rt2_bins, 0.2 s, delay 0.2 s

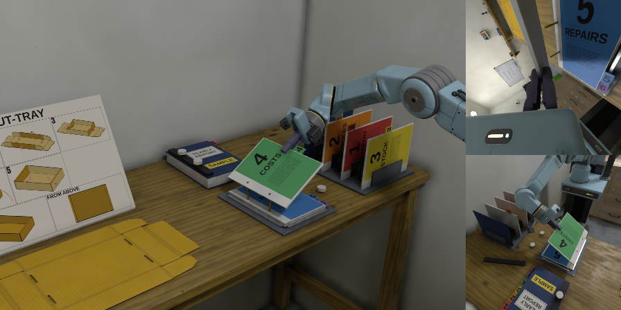R 749 112 936, 0 84 -54, 0 -54 -84, 4. Base. Camera -179 1120 1531, 68 -60 -41, -65 -76 3

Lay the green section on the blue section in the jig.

0 128 126 124 128 128 128 255 128 128 128
